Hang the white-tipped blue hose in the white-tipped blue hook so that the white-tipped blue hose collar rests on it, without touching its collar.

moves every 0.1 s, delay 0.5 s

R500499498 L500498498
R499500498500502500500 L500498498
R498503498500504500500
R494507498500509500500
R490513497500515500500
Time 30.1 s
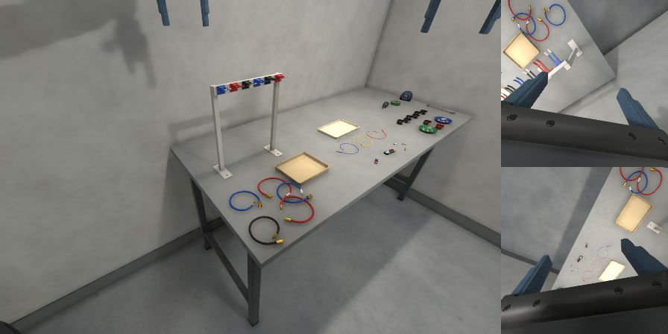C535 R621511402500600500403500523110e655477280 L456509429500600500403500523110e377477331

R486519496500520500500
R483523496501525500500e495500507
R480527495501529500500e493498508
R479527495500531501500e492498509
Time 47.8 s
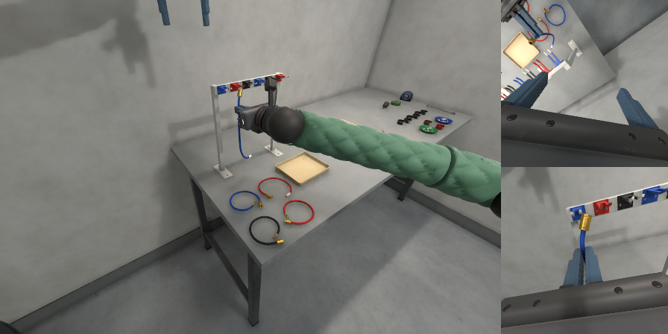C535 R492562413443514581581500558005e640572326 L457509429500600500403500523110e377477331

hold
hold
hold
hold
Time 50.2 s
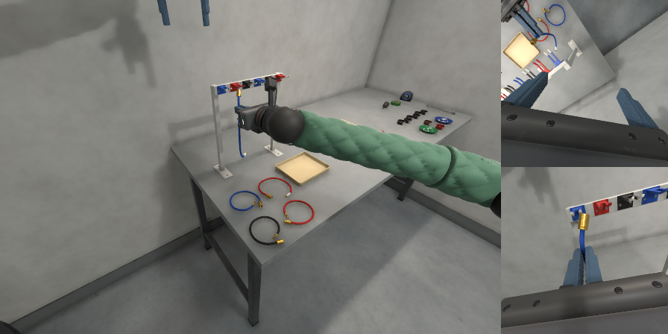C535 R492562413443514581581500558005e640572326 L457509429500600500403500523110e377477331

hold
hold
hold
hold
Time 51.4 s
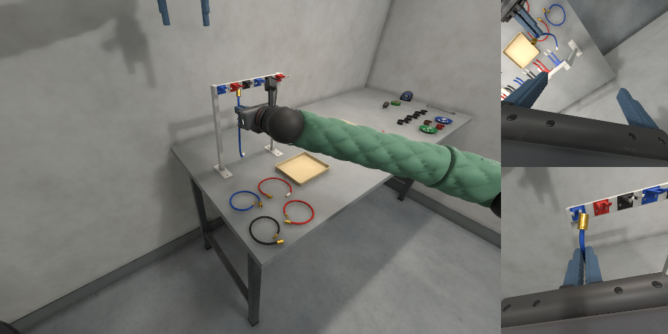C535 R492562413443514581581500558005e640572326 L457509429500600500403500523110e377477331

R492485511504498495500e490479509
R492491510503499497500
R492494510
R493497511500500499500
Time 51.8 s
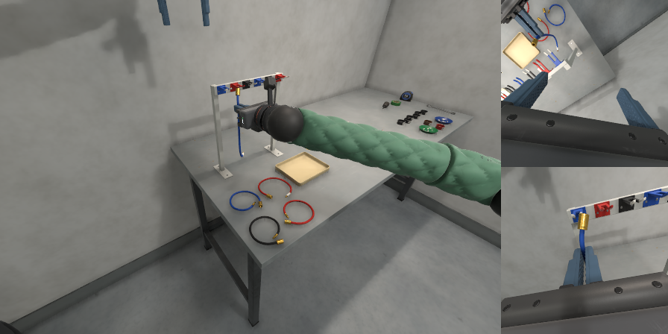C535 R491561415442514580581497559005e639569328 L457509429500600500403500523110e377477331

R492497510
R493498509
R493500508
R495501507e489504506
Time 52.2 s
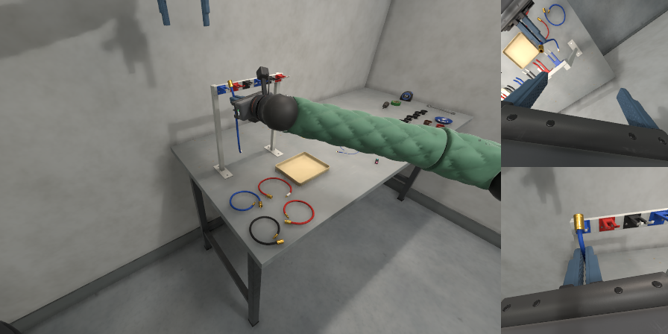C535 R487557420441514580579488560005e636563331 L457509429500600500403500523110e378477331

R496503505e491503505
R497504503
R498505501
R500504499
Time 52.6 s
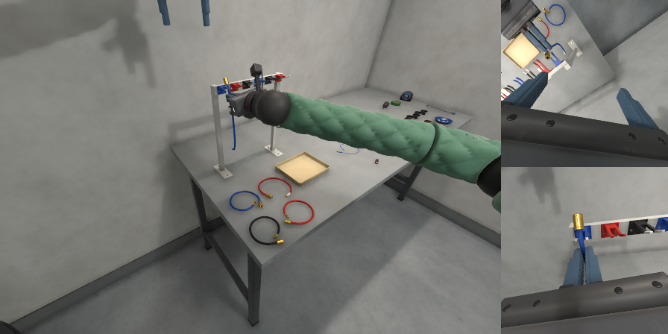C535 R484556424441514580579488560005e631562333 L457509429500600500403500523110e378476331

R501503498
R501502498
hold
hold
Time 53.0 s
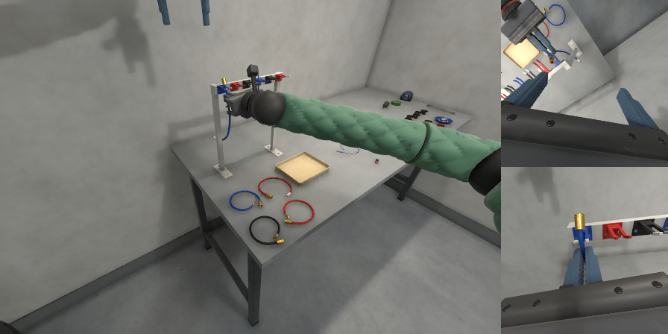C535 R481558427441514580579488560005e629563334 L457508429500600500403500523110e378476331

hold
hold
hold
R501498499
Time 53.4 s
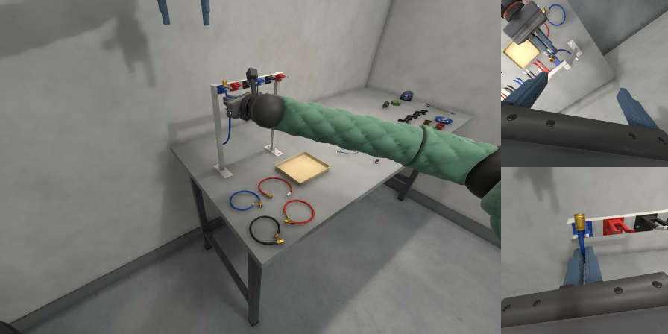C535 R481560427441514580579488560005e629564334 L457508429500600500403500523110e378476331

hold
hold
hold
hold
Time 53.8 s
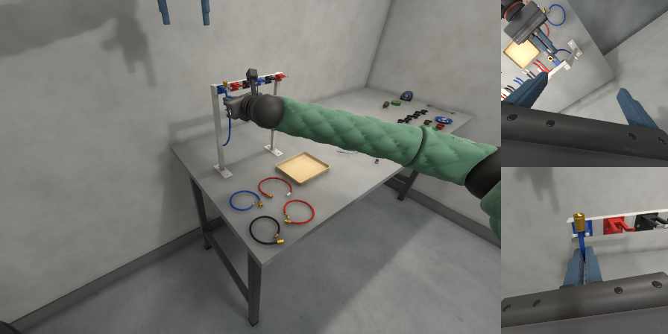C535 R481560427441514580579488560005e629564334 L457509429500600500403500523110e378476331

hold
hold
hold
hold
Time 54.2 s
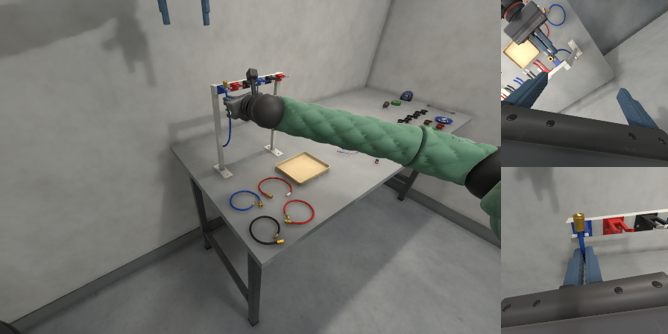C535 R481560427441514580579488560005e629564334 L457509429500600500403500523110e378476331

hold
hold
hold
R500498498501500500520
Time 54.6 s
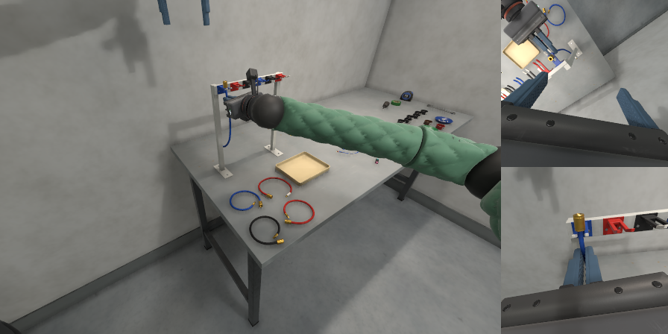C535 R481560427441514580579488560005e629564334 L457509429500600500403500523110e378476331

hold
hold
R501498499
hold
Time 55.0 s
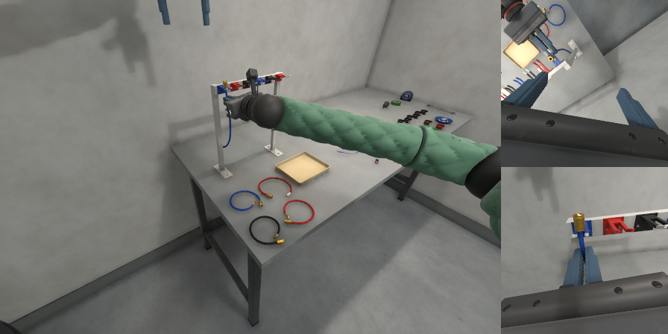C535 R481560427441514580579488560005e629564334 L457509429500600500403500523110e378476331

hold
R501499498
R503499496
R505499493
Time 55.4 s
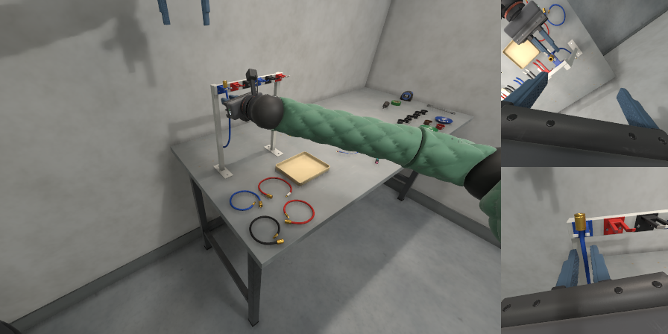C535 R481560427441514580579488560025e629565334 L457509429500600500403500523110e378476331

R508498488e507499496
R512498482500500500515
R517496475
R521496470500500500530
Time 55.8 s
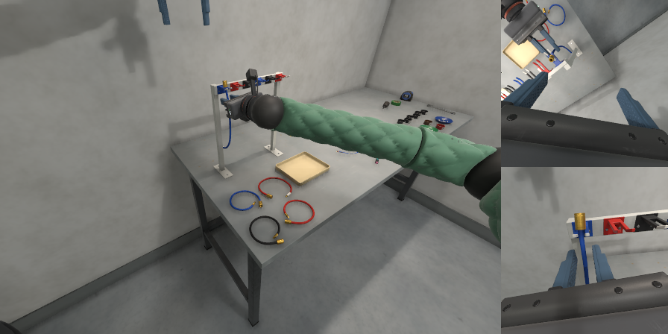C535 R481560427441514580579488560025e630565334 L457509429500600500403500523110e378476331

R525493464e526500482
R525492464500500500517e527496481
R524491465e525497481
R519493472e521497484
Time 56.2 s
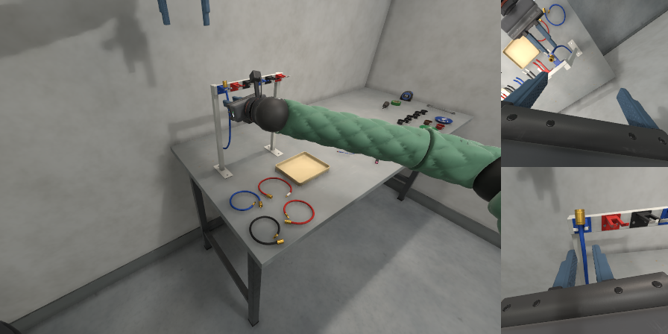C535 R485560422442514580579488560025e635565331 L457509429500600500403500523110e378476331

R513495481e514498489
R507497489
R503498494
hold
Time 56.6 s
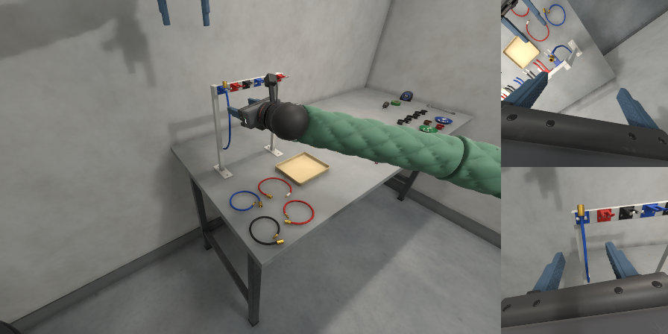C535 R495558408442514580579488560069e647565323 L457509429500600500403500523110e377477331

hold
hold
R501498498
hold
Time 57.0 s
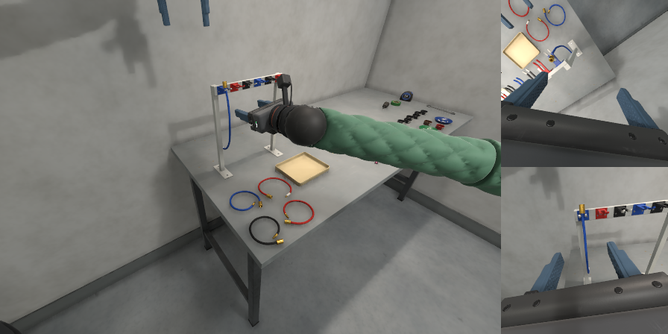C535 R500557401442514580579488560069e651563319 L456509429500600500403500523110e377477332

hold
hold
hold
hold
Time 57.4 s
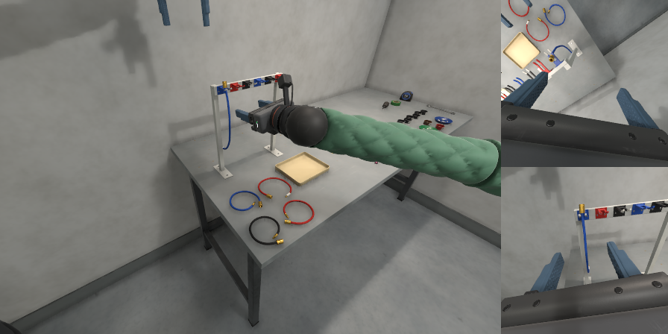C535 R500557401442514580579488560069e651563319 L457509429500600500403500523110e377477331

hold
hold
hold
hold
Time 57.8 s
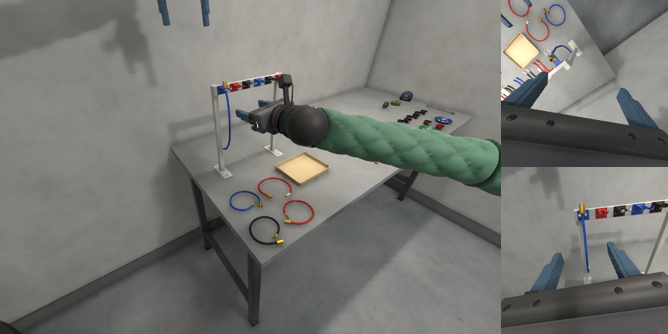C535 R500557401442514580579488560069e651563319 L456509429500600500403500523110e377477331

hold
hold
hold
hold
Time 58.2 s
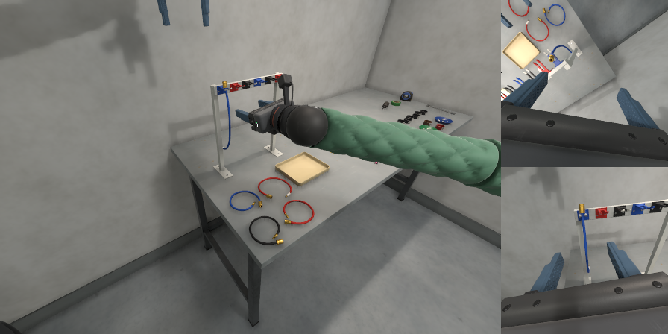C535 R500557401442514580579488560069e651563319 L456509429500600500403500523110e377477331

done
